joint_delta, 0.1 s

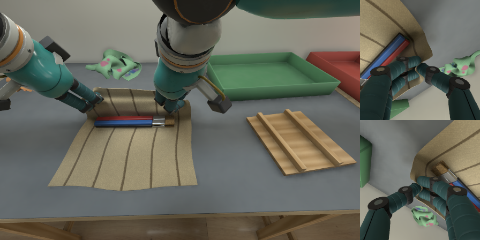R joints 71 30 -76 111 35 -88 -41, 445 3 75, 53 6 -84, -63 70 -35, 0, tips 0 -7 143, 12 4 145, -12 5 145. L joints 66 65 -79 127 -146 70 134, 451 195 76, 55 -2 -83, 60 71 38, 0, tips 0 4 142, 12 -6 145, -12 -8 145. Torso joints 486. Base. Head 0 45. Camera 189 0 265, 71 0 -71, 0 -100 0

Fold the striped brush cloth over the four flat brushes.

R485494463539419466547500t500513493i500487493m500486493 L456503489542387530548500t500488493i500512494m500515494 B500500500 E499499
